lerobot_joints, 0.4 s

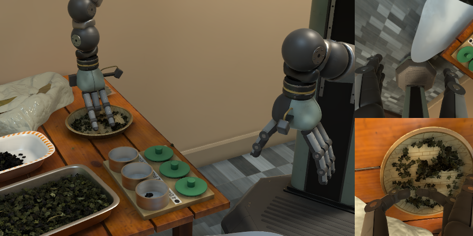R joints 27 81 -71 82 -45 -1 31, 325 -590 25, 1 3 -100, 53 84 3, 11, tips 0 -16 128, 23 103 129, 0 13 129, -23 98 133. L joints 11 -4 -24 104 2 -115 113, 474 58 163, 0 0 -100, 0 -100 0, 126, tips 0 76 145, 23 -74 147, 0 -74 147, -23 -74 147. Torso joints 641. Base. Camera 1357 343 724, -75 -47 -46, -53 85 0
{"right_j1.pos": 27.0, "right_j2.pos": 80.6, "right_j3.pos": -70.7, "right_j4.pos": 82.2, "right_j5.pos": -45.3, "right_j6.pos": -1.3, "right_j7.pos": 30.9, "right_grip.pos": 9, "right_thumb_x.pos": 0.0, "right_thumb_y.pos": -15.9, "right_thumb_z.pos": 128.0, "right_index_x.pos": 23.0, "right_index_y.pos": 102.5, "right_index_z.pos": 129.3, "right_middle_x.pos": 0.0, "right_middle_y.pos": 12.8, "right_middle_z.pos": 129.4, "right_ring_x.pos": -23.0, "right_ring_y.pos": 97.8, "right_ring_z.pos": 133.3, "left_j1.pos": 10.9, "left_j2.pos": -4.1, "left_j3.pos": -23.9, "left_j4.pos": 103.5, "left_j5.pos": 1.6, "left_j6.pos": -115.2, "left_j7.pos": 112.7, "left_grip.pos": 100, "left_thumb_x.pos": 0.0, "left_thumb_y.pos": 75.7, "left_thumb_z.pos": 144.9, "left_index_x.pos": 23.0, "left_index_y.pos": -74.1, "left_index_z.pos": 146.5, "left_middle_x.pos": 0.0, "left_middle_y.pos": -74.1, "left_middle_z.pos": 146.5, "left_ring_x.pos": -23.0, "left_ring_y.pos": -74.1, "left_ring_z.pos": 146.5, "t1.pos": 640.7, "forward.pos": 0.0, "left.pos": 0.0, "turn_left.pos": 0.0}

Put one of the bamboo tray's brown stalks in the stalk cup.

{"right_j1.pos": 25.8, "right_j2.pos": 79.1, "right_j3.pos": -71.2, "right_j4.pos": 80.7, "right_j5.pos": -43.5, "right_j6.pos": -1.6, "right_j7.pos": 30.4, "right_grip.pos": 5, "right_thumb_x.pos": 0.0, "right_thumb_y.pos": -12.1, "right_thumb_z.pos": 126.8, "right_index_x.pos": 23.0, "right_index_y.pos": 101.2, "right_index_z.pos": 130.4, "right_middle_x.pos": 0.0, "right_middle_y.pos": 7.2, "right_middle_z.pos": 127.6, "right_ring_x.pos": -23.0, "right_ring_y.pos": 101.7, "right_ring_z.pos": 130.4, "left_j1.pos": 10.9, "left_j2.pos": -4.1, "left_j3.pos": -23.9, "left_j4.pos": 103.6, "left_j5.pos": 1.6, "left_j6.pos": -115.2, "left_j7.pos": 112.7, "left_grip.pos": 100, "left_thumb_x.pos": 0.0, "left_thumb_y.pos": 75.8, "left_thumb_z.pos": 144.9, "left_index_x.pos": 23.0, "left_index_y.pos": -74.1, "left_index_z.pos": 146.5, "left_middle_x.pos": 0.0, "left_middle_y.pos": -74.1, "left_middle_z.pos": 146.5, "left_ring_x.pos": -23.0, "left_ring_y.pos": -74.1, "left_ring_z.pos": 146.5, "t1.pos": 640.7, "forward.pos": 0.1, "left.pos": 0.0, "turn_left.pos": 0.0}
